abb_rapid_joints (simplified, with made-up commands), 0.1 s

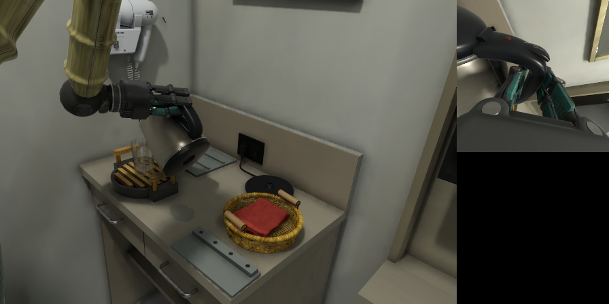R joints 142 -10 53 127 57 92 -88, 629 130 292, 97 -18 -14, 1 -56 83, 27. Torso joints 546. Base. Camera 202 -564 528, 59 69 -42, 77 -63 5
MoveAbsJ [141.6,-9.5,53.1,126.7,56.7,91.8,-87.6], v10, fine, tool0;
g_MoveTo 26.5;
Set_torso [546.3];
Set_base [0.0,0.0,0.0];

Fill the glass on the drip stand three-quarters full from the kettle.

MoveAbsJ [142.0,-10.4,53.2,126.5,56.7,92.2,-88.9], v40, fine, tool0;
g_MoveTo 0.2;
Set_base [-0.1,0.0,0.0];
